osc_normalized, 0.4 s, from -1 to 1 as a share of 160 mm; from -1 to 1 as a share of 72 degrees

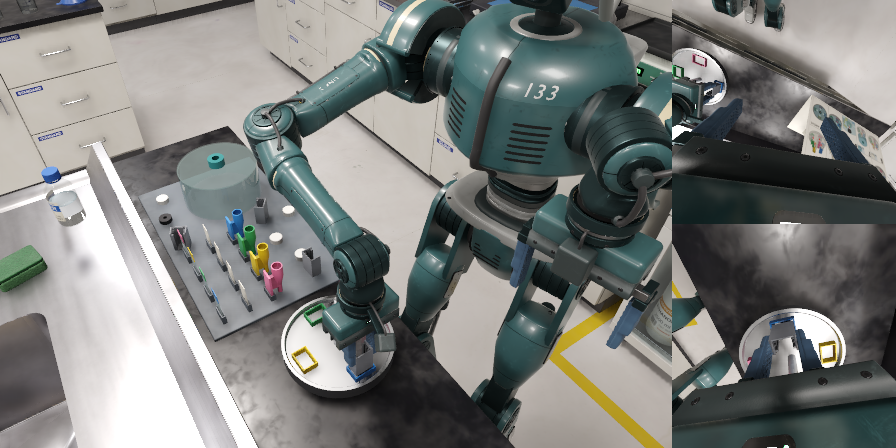R 429 16 79, 1 1 -100, 99 -16 1, 33. L 334 249 325, 0 0 -100, 0 100 0, 110. Base. Camera 771 355 797, -49 -55 -67, -73 68 -3

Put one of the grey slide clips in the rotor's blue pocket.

[-0.002, 0.002, -0.047, 0.000, 0.000, 0.000, 1.00, 0.000, 0.000, 0.000, 0.000, 0.000, 0.000, -1.00, 0.000, 0.000, 0.000]
